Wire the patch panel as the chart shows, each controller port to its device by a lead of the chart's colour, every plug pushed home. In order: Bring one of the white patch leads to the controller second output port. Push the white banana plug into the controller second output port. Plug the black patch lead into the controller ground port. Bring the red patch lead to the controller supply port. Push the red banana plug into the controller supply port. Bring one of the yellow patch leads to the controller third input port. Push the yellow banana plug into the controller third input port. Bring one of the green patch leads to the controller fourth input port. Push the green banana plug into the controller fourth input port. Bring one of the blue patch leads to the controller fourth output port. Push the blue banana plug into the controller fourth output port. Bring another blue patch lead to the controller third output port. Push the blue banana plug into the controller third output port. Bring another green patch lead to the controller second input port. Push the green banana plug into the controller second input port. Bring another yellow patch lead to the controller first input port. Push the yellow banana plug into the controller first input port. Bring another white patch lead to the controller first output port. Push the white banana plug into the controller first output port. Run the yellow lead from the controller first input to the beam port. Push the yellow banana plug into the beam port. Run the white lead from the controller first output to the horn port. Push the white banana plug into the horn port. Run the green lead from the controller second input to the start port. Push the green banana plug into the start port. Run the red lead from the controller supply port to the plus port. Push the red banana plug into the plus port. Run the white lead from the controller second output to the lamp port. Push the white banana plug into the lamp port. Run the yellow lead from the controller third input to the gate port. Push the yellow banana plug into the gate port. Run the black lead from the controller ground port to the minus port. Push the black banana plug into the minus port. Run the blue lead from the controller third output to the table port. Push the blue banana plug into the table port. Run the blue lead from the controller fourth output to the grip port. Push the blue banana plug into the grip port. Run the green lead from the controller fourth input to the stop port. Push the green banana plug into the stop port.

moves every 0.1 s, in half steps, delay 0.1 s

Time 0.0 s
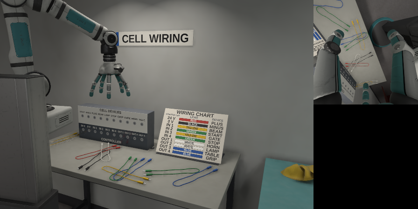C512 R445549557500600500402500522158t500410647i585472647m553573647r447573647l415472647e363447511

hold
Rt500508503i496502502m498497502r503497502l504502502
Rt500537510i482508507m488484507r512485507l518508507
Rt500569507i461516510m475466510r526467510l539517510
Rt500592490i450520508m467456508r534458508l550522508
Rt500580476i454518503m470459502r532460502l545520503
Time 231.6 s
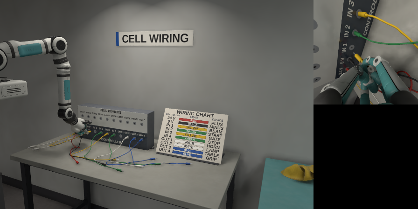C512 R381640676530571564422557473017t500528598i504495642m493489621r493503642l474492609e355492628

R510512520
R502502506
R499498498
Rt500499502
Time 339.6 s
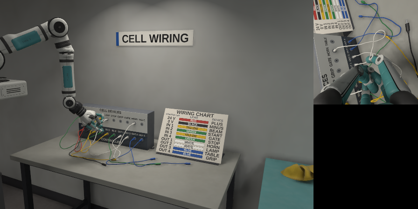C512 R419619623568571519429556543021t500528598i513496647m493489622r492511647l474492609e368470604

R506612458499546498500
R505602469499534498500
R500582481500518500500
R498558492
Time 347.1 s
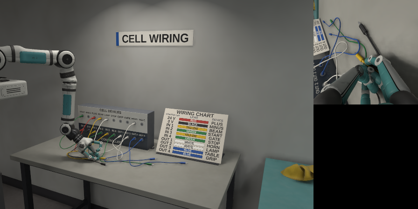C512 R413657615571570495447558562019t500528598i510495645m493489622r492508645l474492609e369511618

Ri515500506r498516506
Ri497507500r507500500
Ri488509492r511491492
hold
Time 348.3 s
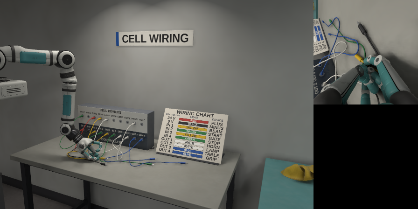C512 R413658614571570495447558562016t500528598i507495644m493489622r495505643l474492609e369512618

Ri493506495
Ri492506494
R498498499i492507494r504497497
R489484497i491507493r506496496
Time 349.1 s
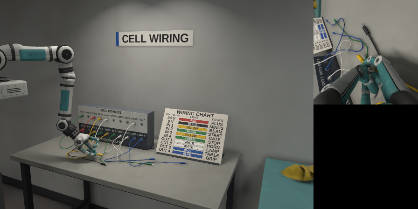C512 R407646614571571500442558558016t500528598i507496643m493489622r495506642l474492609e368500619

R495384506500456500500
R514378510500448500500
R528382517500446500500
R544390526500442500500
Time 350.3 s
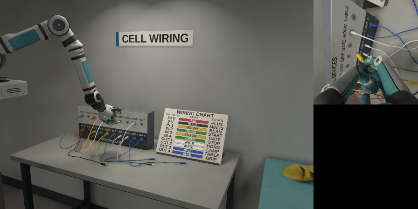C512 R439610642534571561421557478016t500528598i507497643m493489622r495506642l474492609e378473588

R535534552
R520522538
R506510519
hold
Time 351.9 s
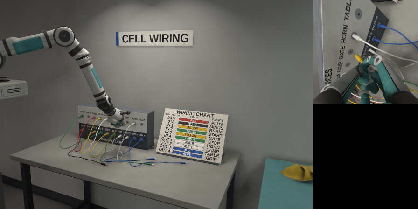C512 R445616650531571563422557474015t500528598i505495642m493489622r495503641l474492609e380482592

hold
Rr509492491
Ri489507491
R498496501504500499500r509492491
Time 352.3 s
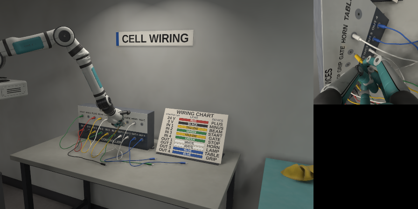C512 R445616650531571563422557474015t500528599i504495641m493489621r495503640l474492609e380482592

R500496506509502495500
R500496506511504495500
hold
hold
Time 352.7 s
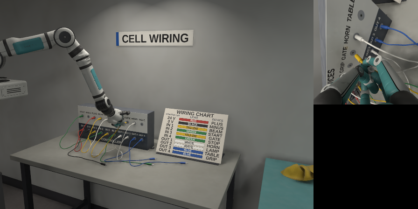C512 R445616652534567566423560479015t500529598i504496641m493489622r495503640l474492609e381483592

hold
Rr509492491
hold
hold
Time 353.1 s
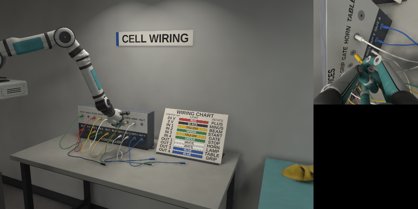C512 R445616652534566567423560479015t500528598i504496641m493489622r495503640l474492609e381483592

hold
R497498503
R497500505
R498500507
R500498506
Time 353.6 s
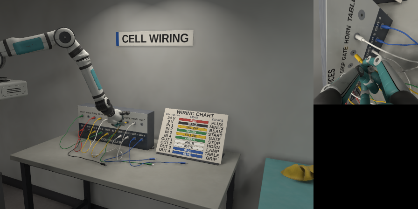C512 R445616652534566567423560479015t500528598i504496641m493489622r495503640l474492609e381484592

R502498506
R501498504
R502498506
R502498506
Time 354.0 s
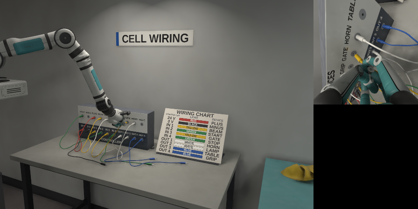C512 R446616654534567567423560479015t500528598i504496641m493489622r495503640l474492609e381485593

R503496510
R504494513i489507491
R505494515
R507492517i489506491
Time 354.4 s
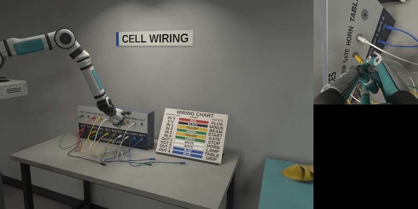C512 R447616656534567566423560479015t500528597i504496641m493489622r496503640l474492609e381485594

R507492515
R507492515
R505494517i488503491r506490491
R505496517r505489491
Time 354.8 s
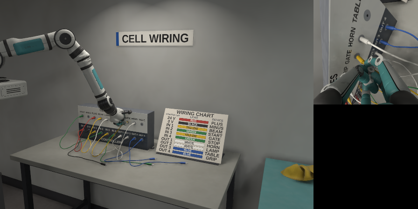C512 R447615657534567566423560479016t500528598i507499641m493489622r498506640l474492609e380485595

R505498517
hold
R506496513
R504496507
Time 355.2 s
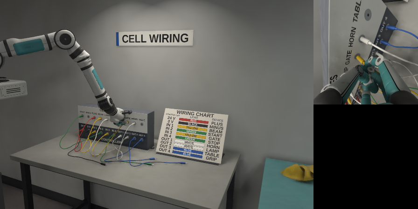C512 R448616658534567566423560479016t500528598i506499640m493489622r498506639l474492609e380486595

R497498497
R493500490
R495500491
R496498495
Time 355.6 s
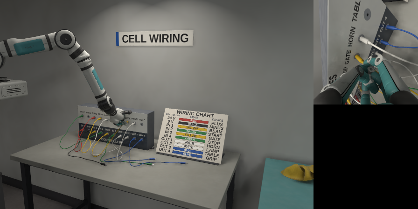C512 R447616657534567566423560479015t500528598i505497640m493489622r496504639l474492609e380486595

hold
hold
R497496497i502502503r502500502
Ri506501504r500503504
Ri508500505r499505504
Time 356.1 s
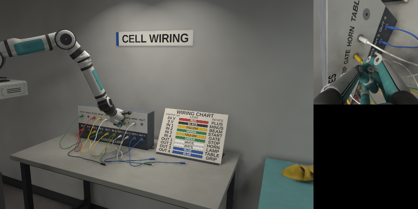C512 R447616657534566567423560479016t500528598i505496642m493489622r495504640l474492609e380485594

Ri506500504r497505504
Ri505499503r497505504
hold
Rr498504503
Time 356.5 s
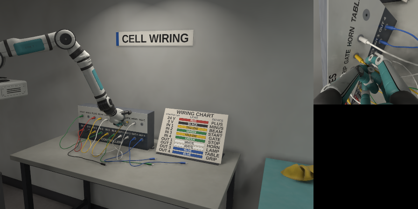C512 R447616657534566567423560479018t500528598i512496646m493489622r494507644l474492609e380485594

hold
hold
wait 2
R498494501496496501500
R498492501492494502500
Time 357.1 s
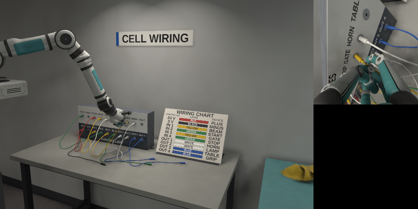C512 R447616657534566567423560479020t500528597i514495647m493489622r492511646l474492609e380485594

R500492500492496502500
R498494501494498502500
hold
hold
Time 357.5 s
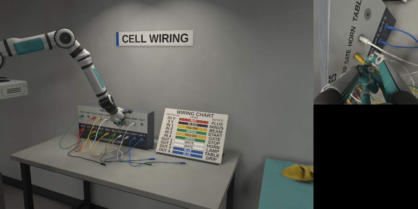C512 R447616657531570564423558474020t500528598i514495647m493489622r492511646l474492609e380484594

hold
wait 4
Ri487504492r508489492
hold
Ri488504492r508489492
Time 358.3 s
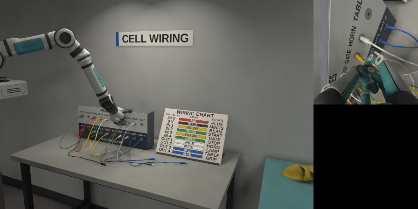C512 R447615657531571564423558473017t500528598i508497643m493489622r495506643l474492609e380484594

Ri488505492r508490491
R498496499i488505491
hold
Ri489505491r508491491
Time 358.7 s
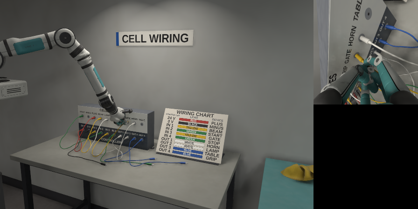C512 R447615657531571564423558473015t500528598i506496642m493489622r495504642l474492609e380484595

Ri489505491r508491491
hold
Rr509491491
Ri489506491
hold
R498496499
R499496504
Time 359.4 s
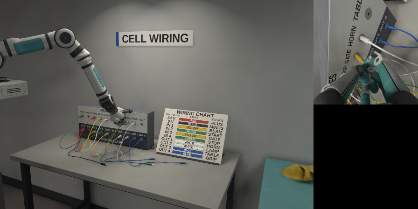C512 R447615657531571564423558473015t500528598i505496642m493489622r496503641l474492609e380484595

R500494508
R503494510
R504494511
R504494513i488504491
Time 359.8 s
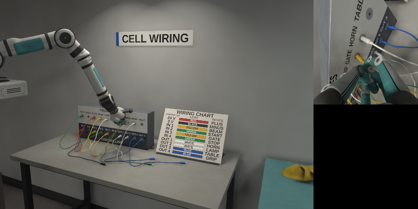C512 R447615658531571564423557473015t500528597i506498642m493489622r497504641l474492609e380484595

R505494515i488503491
R505496515r506489491
Ri487501491
R505496509
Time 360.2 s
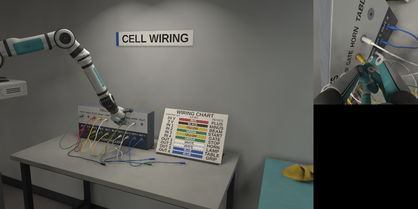C512 R448615659530571563422557473015t500528598i508500642m493489622r499506641l474492609e379485596

R502496506
R499498498
R495498491r505489492
R495496491i487503491r506490492
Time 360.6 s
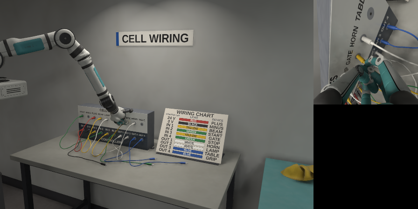C512 R447615659530571564423557473015t500528598i507498642m493489622r498505640l474492609e380485595

Rr508491491
Rr508491491
Ri489504492r507491491
hold
Rr507490491
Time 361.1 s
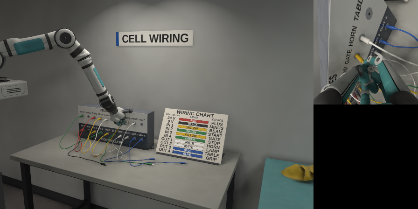C512 R447616658531571564423558473015t500528598i506496641m493489622r495503640l474492609e380484595

Ri500502501r498502500
Ri505501504r496505500
Ri506500504r497507502
Ri505499503r497508505
Rr500504503
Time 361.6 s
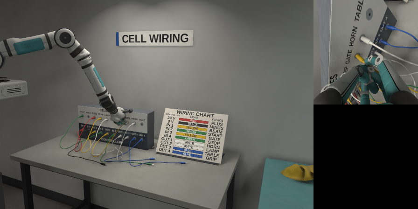C512 R447615658531570564423558474018t500528597i510497644m493489622r492506640l474492609e380484595

Rr501501502
Ri501500501r501500502
hold
Rr500501502
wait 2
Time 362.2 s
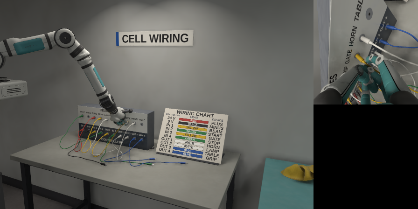C512 R447615658531571564423558473021t500528599i513496647m493489621r492511646l474492609e380484595

R492478488
R484458476500502500500
R470454457500516500500
R457462442500532500500
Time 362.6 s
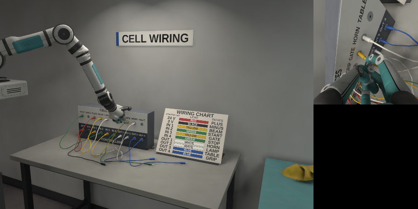C512 R445610654532570563422558475021t500529598i513496647m493489622r492511646l474492609e379479593

R452474437500540500500
R455486441500542500500
R456494444500544500500
R456496444500546500500
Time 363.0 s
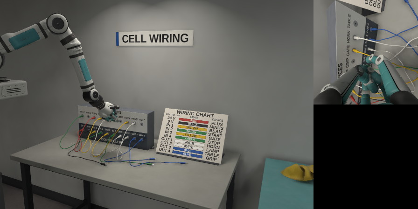C512 R436605641549570551418558499021t500528598i513496647m493489622r492511646l474492609e373467592

R457498442500550500500
R455502441498554501500
R454512439498558501500
R455524441500562500500
